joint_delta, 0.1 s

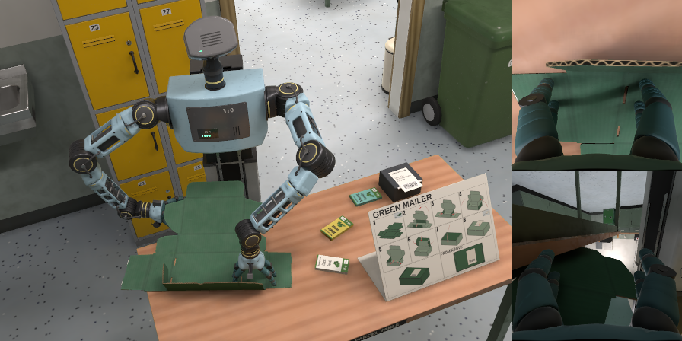R joints 28 67 -123 91 20 61 -100, 101 -185 802, 8 98 -17, -100 8 0, 112, tips 19 -66 131, 19 66 131, -19 66 131, -19 -66 131. L joints 85 16 -124 85 -92 54 -24, 444 66 814, 1 0 -100, -8 -100 0, 112, tips 19 67 131, 19 -67 131, -19 -67 131, -19 67 131. Torso joints 763. Base. Camera 1525 137 2223, -76 -2 -65, 4 100 -8

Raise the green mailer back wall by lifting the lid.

R582643491675415376576500t500501500i500499500m500500500r500501500 L484492495480498492494490t500496501i500506502m500508503r500494501 T499 B500500500
